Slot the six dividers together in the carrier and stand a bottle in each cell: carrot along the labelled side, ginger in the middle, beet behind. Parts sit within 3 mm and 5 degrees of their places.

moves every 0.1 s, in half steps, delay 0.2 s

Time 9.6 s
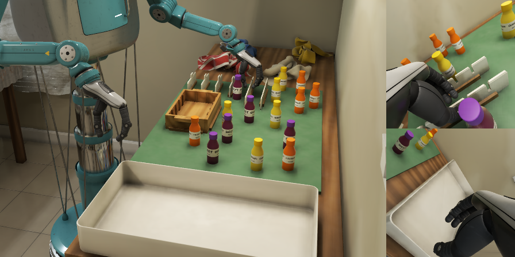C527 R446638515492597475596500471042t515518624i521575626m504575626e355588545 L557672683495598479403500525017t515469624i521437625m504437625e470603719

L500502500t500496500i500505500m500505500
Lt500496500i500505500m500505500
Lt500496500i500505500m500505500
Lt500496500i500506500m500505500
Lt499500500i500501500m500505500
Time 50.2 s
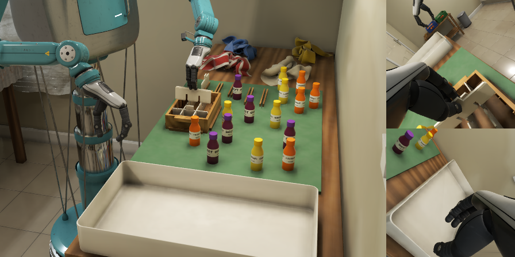C527 R446638515492597475596500471042t515518624i521575626m504575626e355588545 L500652633498600496528505596000t515462624i522447625m504447626e498581724

hold
L500508502500496498500
L498514502500494496500
L498510500500496496500
hold
hold
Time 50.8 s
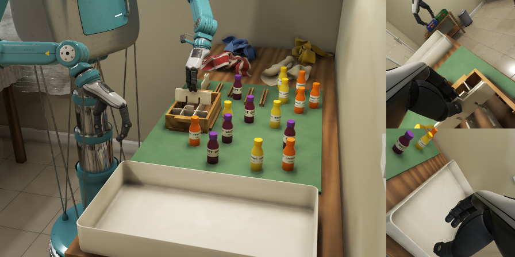C527 R446638515492597475596500471042t515518624i521575626m504575626e355588545 L500654633500600495526505596000t515462624i522447625m504447626e497582723

hold
L502502500
L502504500
L502508500
L500512500
L500512500
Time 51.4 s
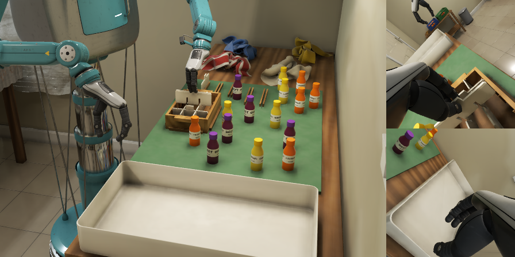C527 R446638515492597475596500471042t515518624i521575626m504575626e355588545 L500655633501600495526504597000t515462624i522447625m504447626e497583723

L498512500
L498512500
L500512500
L502514500
L500518500
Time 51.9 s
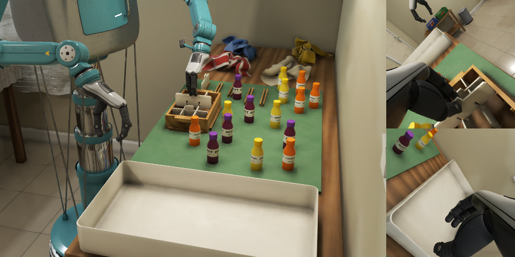C527 R446638515492597475596500471042t515518624i521575626m504575626e355588545 L500659633501600495526504597000t515462624i522447625m504447626e496584722

L500526500
L500532500
L500534500
L500532500
L500520500
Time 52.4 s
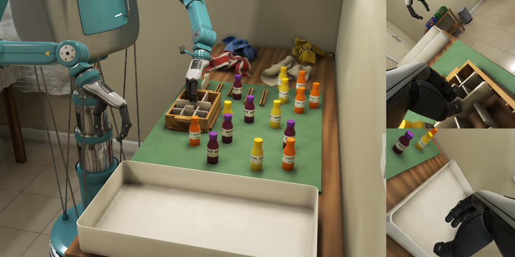C527 R446638515492597475596500471042t515518624i521575626m504575626e355588545 L500666633501600495526504597000t515462624i522447625m504447626e495587720

hold
hold
Lt501487495i499507497m500506497
Lt500495499i500503499m500502499
Lt500501500i500499500m500499500
L502500500t500501500i500499500
